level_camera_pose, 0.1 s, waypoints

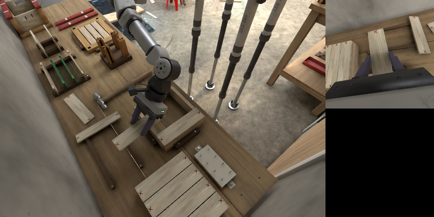R -123 561 290, -49 73 -48, -65 6 75, 52. Base. Camera 686, -6 84 54, 100 7 0
R469640323451573452435506575052 B500500500

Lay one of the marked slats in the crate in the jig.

R490640336451573452436507576040
